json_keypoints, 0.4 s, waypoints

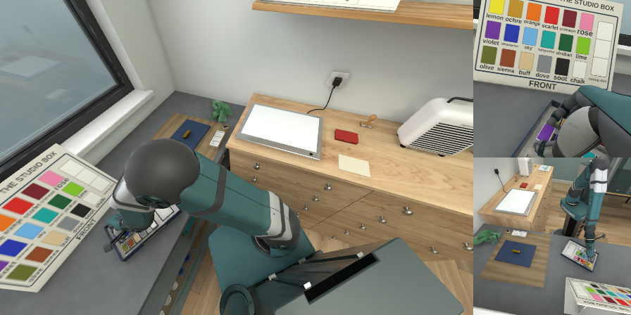R 279 528 38, -25 44 -86, 87 50 0, 15, tips 15 26 124, 16 67 125, 6 44 65. Base. Camera 8 146 710, 54 -22 -81, -37 -93 0
{"arm": {"points": [310.0, 475.1, 141.4, 264.3, 519.7, 38.3, 294.5, 537.0, 38.3], "thumb": [15.3, 26.1, 123.9], "index": [15.6, 67.4, 125.1], "middle": [6.5, 44.4, 64.8]}, "base": [0.0, 0.0, 0.000]}

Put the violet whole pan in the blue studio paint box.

{"arm": {"points": [310.0, 474.6, 128.5, 270.7, 524.3, 26.1, 288.2, 534.1, 26.1], "thumb": [15.2, 30.9, 122.8], "index": [15.9, 62.7, 123.9], "middle": [6.5, 44.4, 64.7]}}
